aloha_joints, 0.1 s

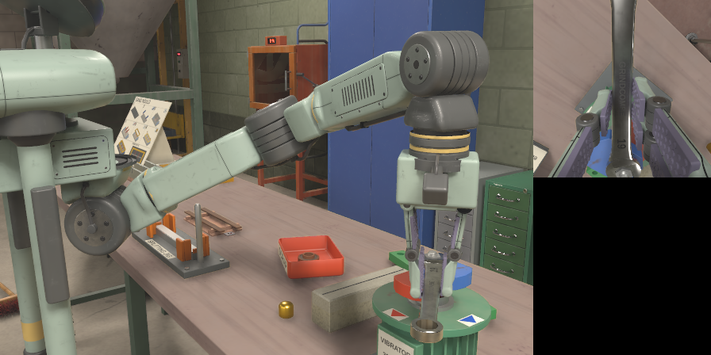R joints 36 116 86 59 69 106 42, 444 -561 204, 0 0 -100, -62 78 0, 19. Torso joints 619. Base. Camera -36 -959 469, 52 82 -23, 84 -54 -2
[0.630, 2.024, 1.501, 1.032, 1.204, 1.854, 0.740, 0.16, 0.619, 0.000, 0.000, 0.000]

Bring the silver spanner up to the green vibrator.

[0.623, 2.026, 1.498, 1.037, 1.202, 1.856, 0.742, 0.00, 0.619, 0.000, 0.000, 0.000]
